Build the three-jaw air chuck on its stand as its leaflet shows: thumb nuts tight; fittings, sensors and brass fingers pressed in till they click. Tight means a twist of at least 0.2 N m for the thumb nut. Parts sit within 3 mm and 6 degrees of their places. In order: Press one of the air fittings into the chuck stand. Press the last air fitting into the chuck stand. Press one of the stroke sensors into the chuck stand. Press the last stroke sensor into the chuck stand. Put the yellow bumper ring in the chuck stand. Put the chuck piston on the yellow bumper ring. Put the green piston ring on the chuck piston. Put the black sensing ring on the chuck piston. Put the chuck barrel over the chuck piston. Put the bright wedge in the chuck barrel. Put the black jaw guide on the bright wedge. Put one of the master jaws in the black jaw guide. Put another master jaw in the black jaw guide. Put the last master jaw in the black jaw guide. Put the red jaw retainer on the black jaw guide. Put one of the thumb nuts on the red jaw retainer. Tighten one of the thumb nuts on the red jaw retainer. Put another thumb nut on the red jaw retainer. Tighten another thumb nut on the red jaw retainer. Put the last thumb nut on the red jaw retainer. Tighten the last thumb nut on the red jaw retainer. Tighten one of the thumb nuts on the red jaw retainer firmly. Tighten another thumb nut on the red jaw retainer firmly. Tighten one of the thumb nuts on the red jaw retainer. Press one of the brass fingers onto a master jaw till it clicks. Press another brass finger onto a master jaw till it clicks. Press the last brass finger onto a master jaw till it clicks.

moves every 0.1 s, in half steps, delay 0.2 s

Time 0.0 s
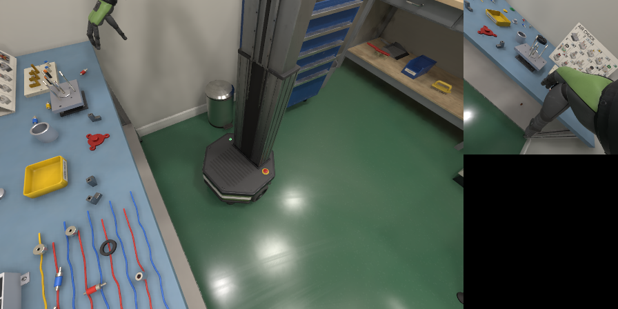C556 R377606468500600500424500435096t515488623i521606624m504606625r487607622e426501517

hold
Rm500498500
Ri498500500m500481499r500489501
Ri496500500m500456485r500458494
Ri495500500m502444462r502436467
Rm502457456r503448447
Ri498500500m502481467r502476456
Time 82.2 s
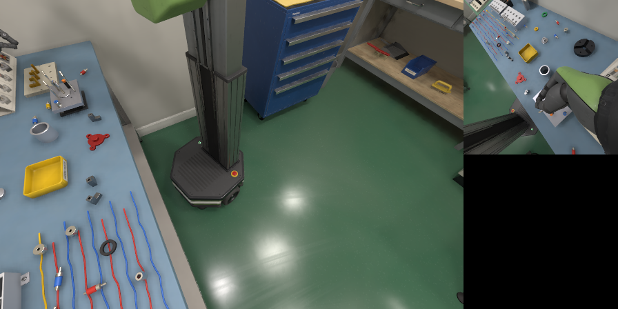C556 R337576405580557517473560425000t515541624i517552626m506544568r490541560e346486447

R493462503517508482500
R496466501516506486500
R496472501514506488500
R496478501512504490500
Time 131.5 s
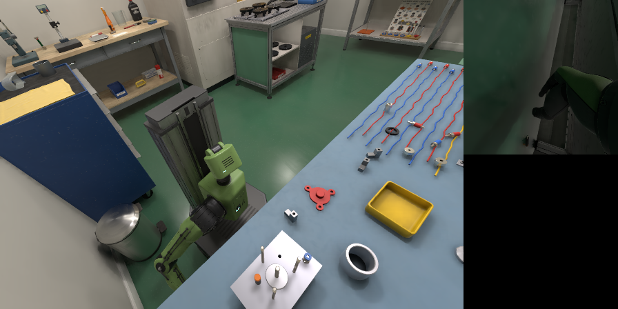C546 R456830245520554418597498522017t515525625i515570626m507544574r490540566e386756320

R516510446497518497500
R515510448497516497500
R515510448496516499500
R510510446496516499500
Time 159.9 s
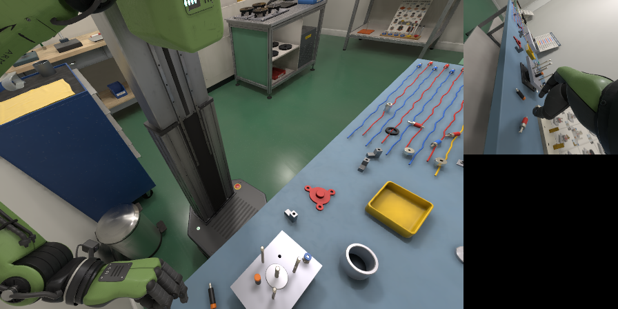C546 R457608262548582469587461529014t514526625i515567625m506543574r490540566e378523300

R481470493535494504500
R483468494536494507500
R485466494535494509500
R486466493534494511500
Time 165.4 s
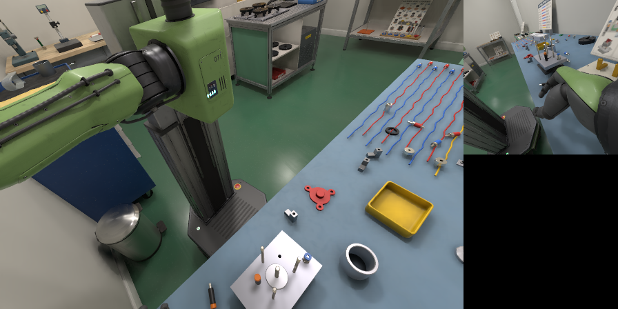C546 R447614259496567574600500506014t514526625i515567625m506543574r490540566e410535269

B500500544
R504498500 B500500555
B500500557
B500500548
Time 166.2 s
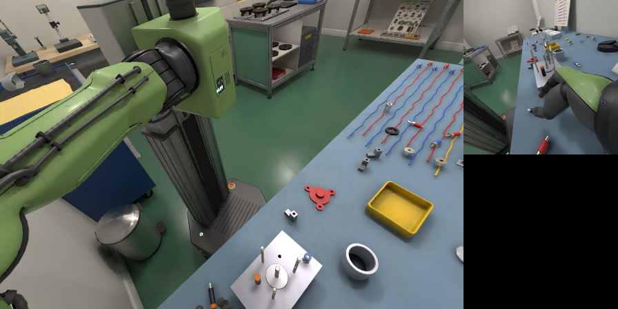C546 R476614260480567571596500527014t514526625i515567625m506543574r490540566e437535262

hold
hold
hold
hold
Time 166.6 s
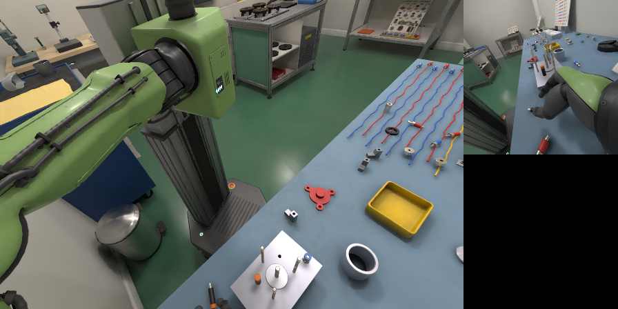C546 R475614260480567572596500527014t514526625i515567625m506543574r490540566e437535262

hold
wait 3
R498508506
R496516511500502500500
R495518513
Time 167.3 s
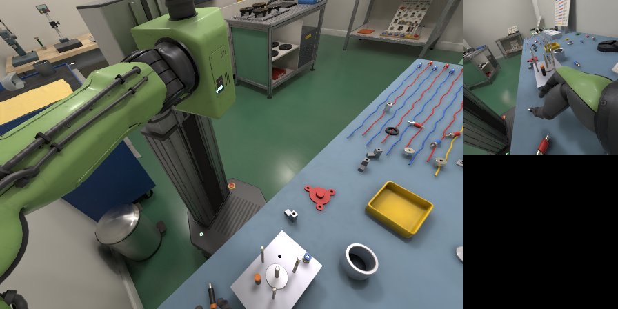C546 R475615260480567571596500527014t514526625i515567625m506543574r490540566e437535262

R496514511
R497508507
hold
hold
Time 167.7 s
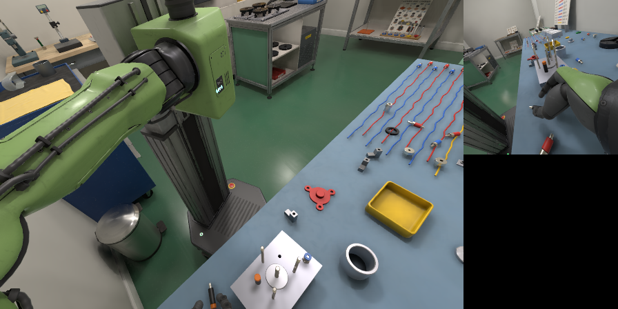C546 R474618262481567572597500526014t514526625i515567625m506543574r490540566e436536262

hold
R500504500
R502516501e500518500
R502530501e500532500
R501534498e500536500
R501524498e500526500
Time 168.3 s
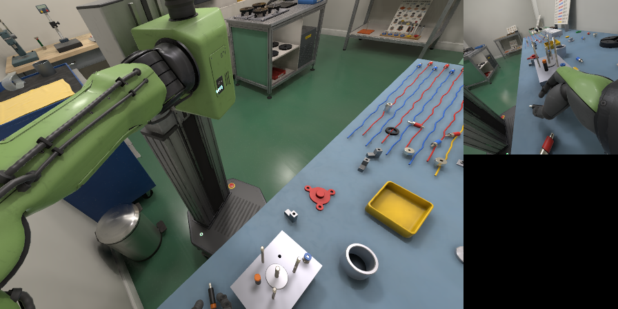C546 R474619263481567572597500526014t514526625i515567625m506543574r490540566e436538262

hold
hold
hold
hold
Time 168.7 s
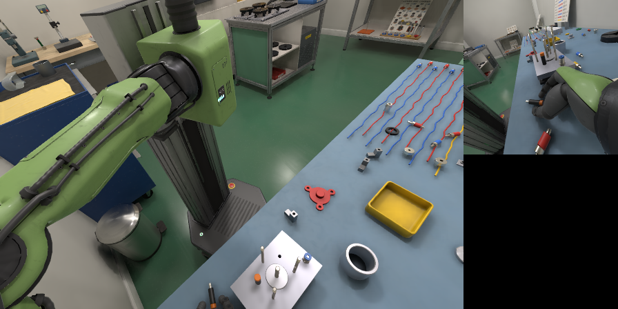C546 R474624262481567572597500526014t516526625i515567625m506543574r490540566e436543262

hold
R499502502t498500499
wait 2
Rt498500500
Rt499501500i500499500
Rt500505499i501494499m500500499r500500498
Rt500510498i501490498m500500497r500500497
hold
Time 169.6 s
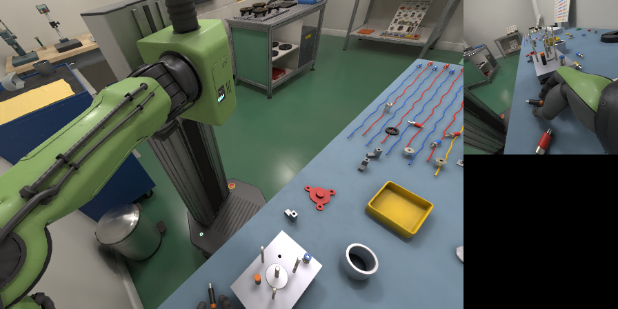C546 R474624262481567572597500526014t516526624i515567625m506543574r490540566e436543262

Rt500507499i501494499m500500497r500500497
Ri500497499m500500497r500500497
Rt499500500i499500500m500500497
Rt499499501i499501501m500500497r500500497
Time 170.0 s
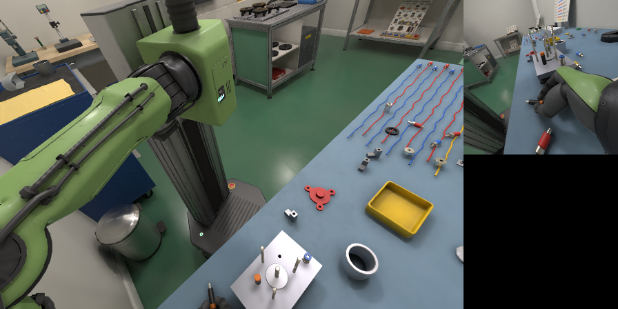C546 R474624263481567572597500526001t516535623i517558624m506543570r490540563e436543262

Rm500501498r500501498
hold
Rt499501500i500498500r500501500
Rt499502499i500497499
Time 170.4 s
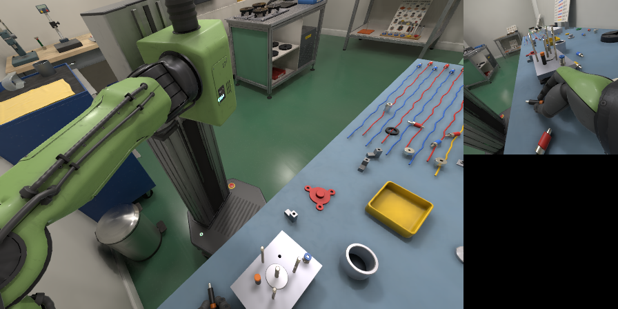C546 R474624262481567572597500526002t516535623i516559625m506544567r490541559e436543262

Rt500503499m500500499r500501499
Rt500506498i501494498m500500498r500501498
Rt499502500i500498500
hold
Rt499502500m500500501
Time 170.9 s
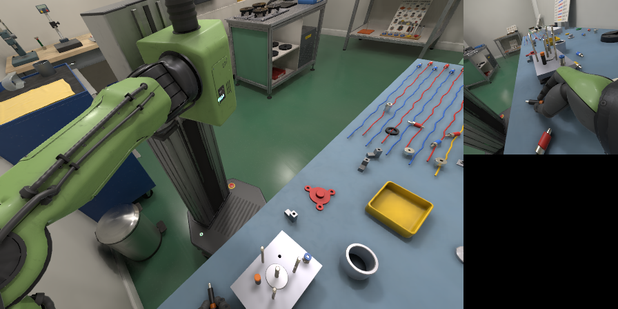C546 R474624262481567572597500526001t516535623i516558624m506544566r490542558e436543262

R500500500t500504499i501496498
Rt500505499i501495498m500500499
R500498500t500506498i501494498r500501499
Rt499502500i500498500
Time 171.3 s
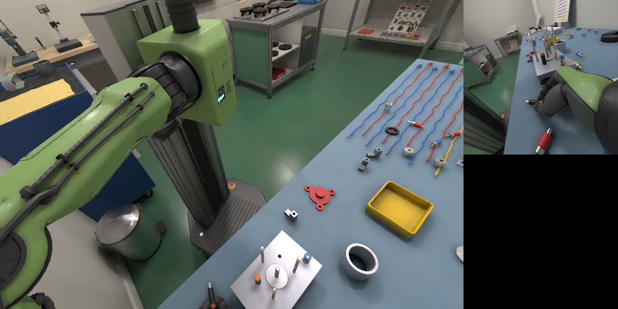C546 R474624262481567572597500526001t516535623i516558625m506544566r490542557e436543262

R500496500502500501500t500503499m500500501r500500501
Ri500497499
R502494501503500499500t500504499
R502492501
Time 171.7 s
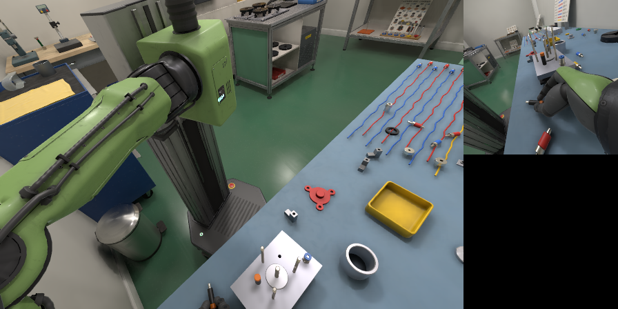C546 R474624262481567572597500526001t515535624i516558625m506544564r490543557e436543262

R499492502503500499500
Rt501504499
hold
R500500500m500500501
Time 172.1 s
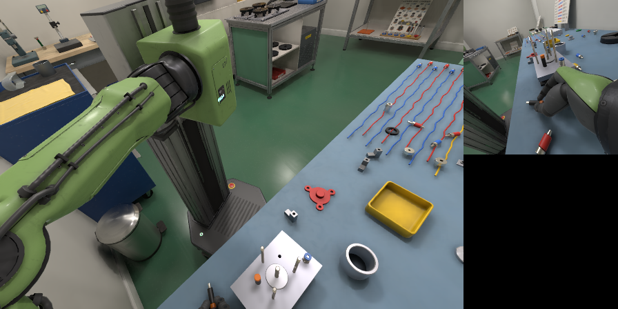C546 R474622262481566573597499526000t515536624i516558625m507544565r490543558e435543262

hold
R500498500
R500490500e500488500
R500476500e500476500
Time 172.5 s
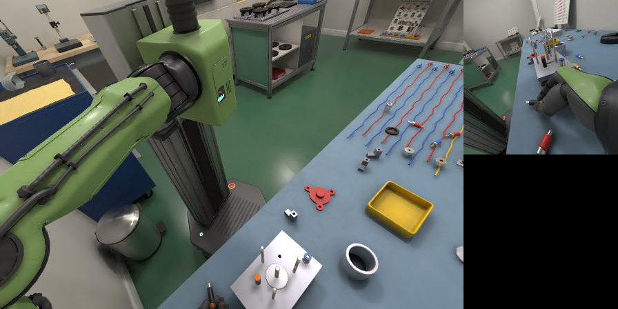C546 R474622262481565573597499526000t516536624i516558625m507544566r490543558e435543262

R501464503e500464500
R501456503e500458500
R499448502e500454500
R499444502e500454500
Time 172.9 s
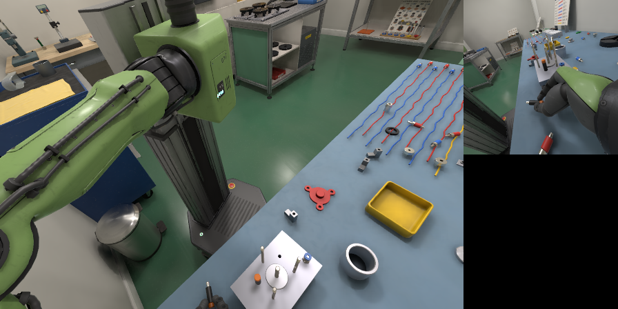C546 R474618262481565573597499526000t516536624i516558625m507544566r490543558e435538262

R499446502e500454500
R499448502e500454500
R499452502e500456500
R499454502e500456500
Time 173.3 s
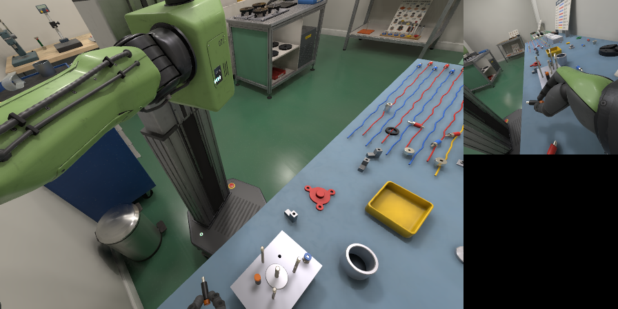C546 R474605262481565574597498526000t516536624i516558625m507544566r490543558e435526262

R499454504e500456500
R499450504e500456500
R497452501e500456500
R497452501e500454500
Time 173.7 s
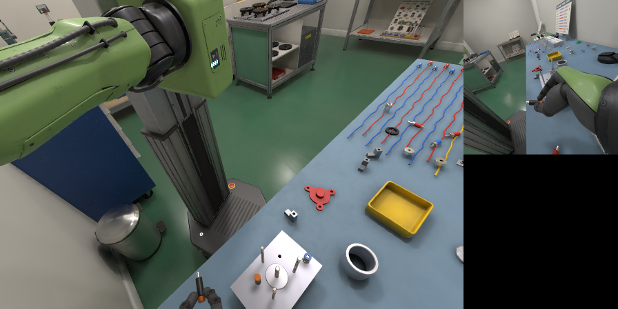C546 R474596262481565574597498526000t516536624i516558625m507544566r490543558e435516262

R499452502e500456500
R499452502e500454500
R499452502e500454500
R499452504e500454500
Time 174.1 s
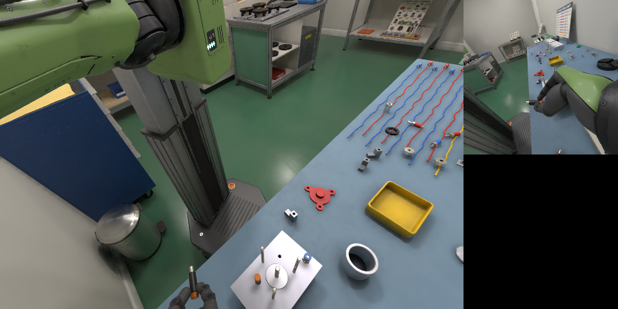C546 R474586262481565574597498526000t516536624i516558625m507544566r490543558e435506262

R499452504e500454500
R499458502e500456500
R499468502e500462500
R499480502e500476500
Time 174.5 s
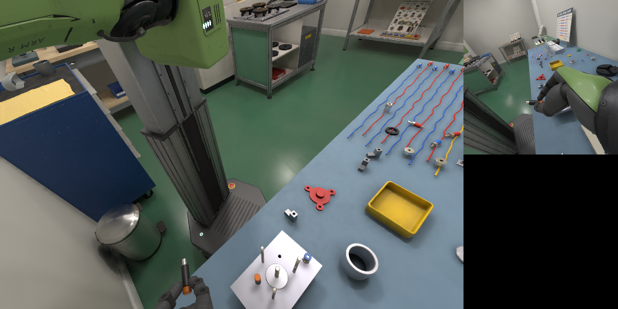C546 R474577262481565574597498526000t516536624i516558625m507544566r490543558e435498262

hold
hold
R503496499
R503476497505498498500
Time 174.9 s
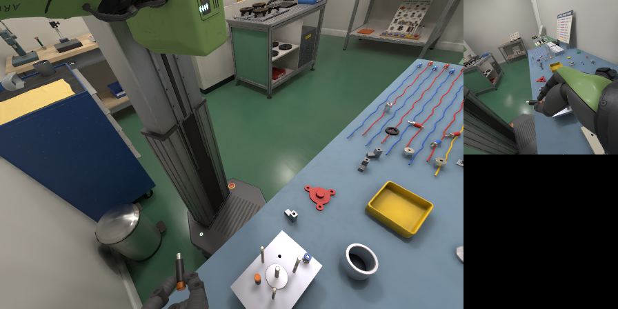C546 R474572263481566573597499526000t516536624i516558625m507544566r490543558e435493262

R505458498510498495500
R511468498503502486500
R518492496492506476500
R521516495485510473500
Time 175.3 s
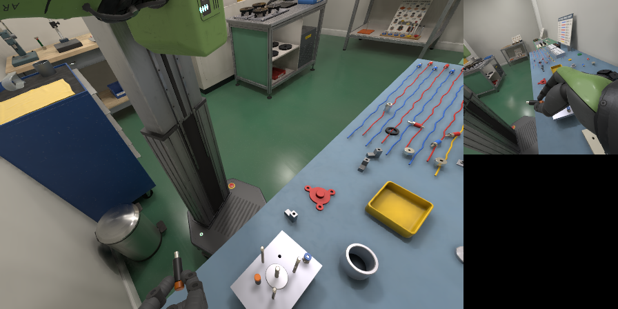C546 R475567262482563576596495526000t516536624i516558625m507544566r490543558e433492263

R524530494479514475500
R526536493477514476500
R528538493474514478500
R531538492474516478500
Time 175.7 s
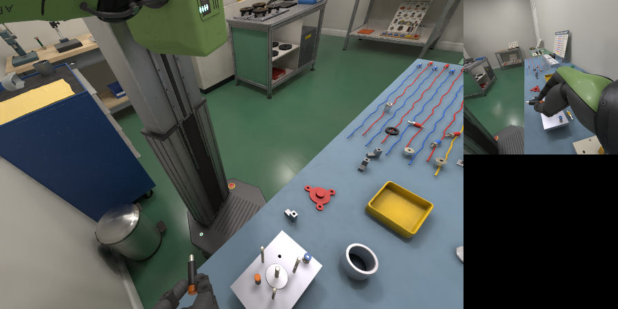C546 R479570261498572569596482521000t516536624i516558625m507544566r490543558e428495264

R529536490474516479500t502504499
R530534488471516481500t502506499i501495499m500500499
R533534487471516481500t502504499i501496499r500500499
R535530487472518483500t501504499
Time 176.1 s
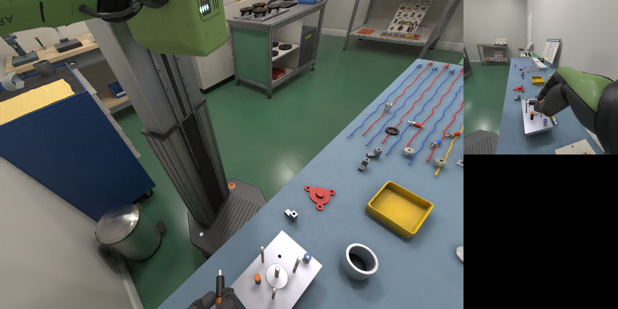C546 R486578259518582554594470515000t516536624i516558625m507544566r490543558e421500266

R533528485471518485500t498503499i500496499
R533528485469518486500t498503499i500495499m500501499
R528520487476516489500t498499502i500501502m500499509r500498509
R515510495488508493500t499499502i500500502
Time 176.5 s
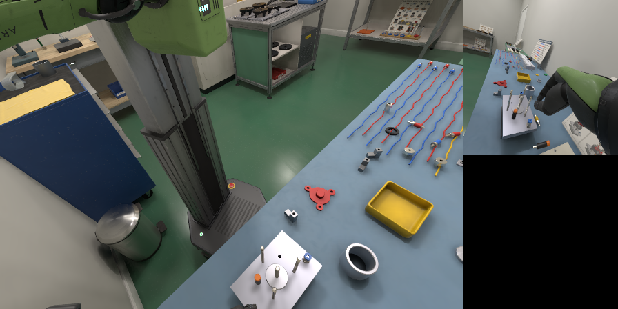C546 R495586254535589530591460511000t517540623i517554624m507544565r490542557e414508270

Rt499501501i500499501
Rt499504500i500496500
Rt500505498i501495498r500500499
Rt501510497i502490496m500500497r500500497
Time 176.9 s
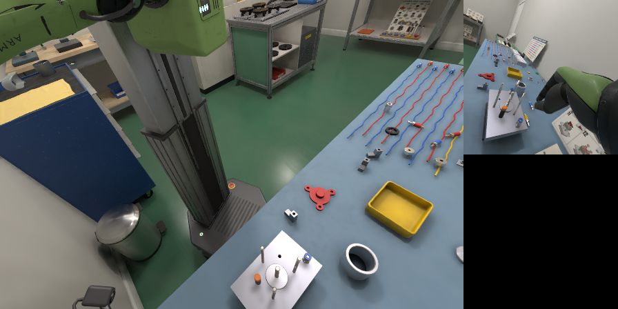C546 R498588253540589520590457510000t515540624i517553626m507543574r490540566e412511271

Rt501512496i502487496
Rt500505499i500495499m500500497r500500497
Rm500500497r500500497
Rt501504499m500500497
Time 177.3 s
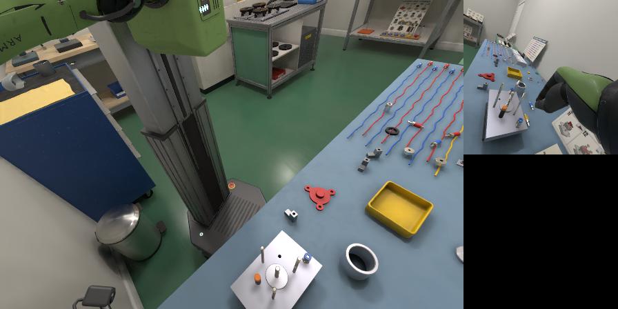C546 R498588253540589520590457510000t515542624i517552626m507543571r490540563e412511271

R499500497501502503500t501503499i501497499
R497504490504506508500t500491500i499510501m500500501r500500501
R496508483506512513500t500476501i498527502m500500504r500500504
R493512474506518517500t500469500i498531501m500500506r500500505
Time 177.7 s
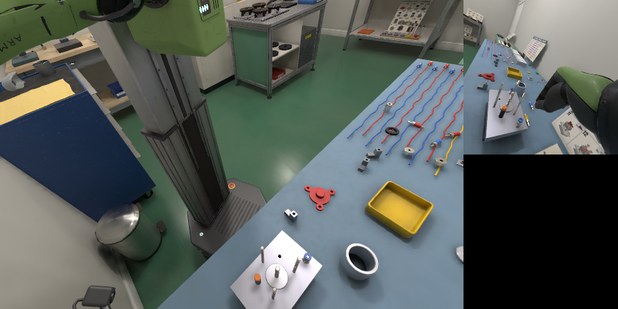C546 R497588252539590520590458509000t515540625i517551626m507543568r490540561e413510271

R490512469507522520500t500476499i499526498
R490512464509526521500i500514497
R490512464509528521500i500506498
R491510462507528520500
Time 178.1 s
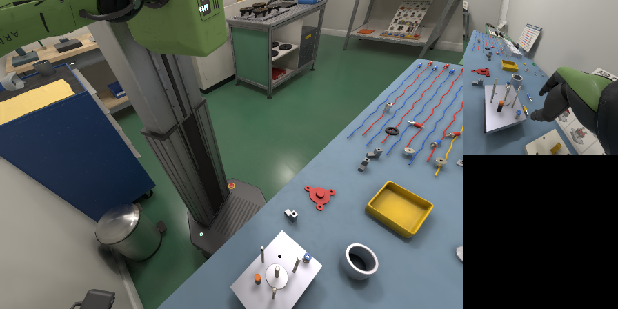C546 R495591247530593521595470494036t515511625i515580627m507543574r490540566e415506269

R491510462507528520500
R491508460506530519500
R494506459504532517500
R494504459503532516500
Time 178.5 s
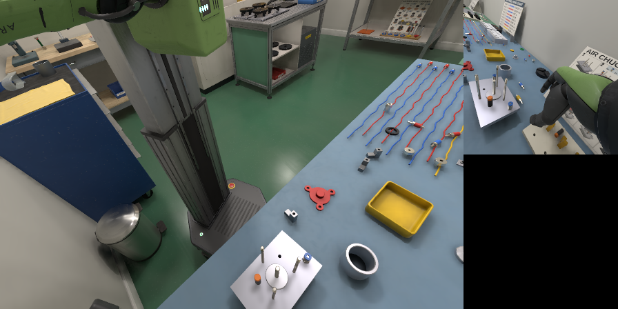C546 R493593239521595521595485472040t515509624i515584626m507543574r490540566e419502267

R494504459503532514500
R495502457501532513500
R497500456500534511500
R497498456498534510500
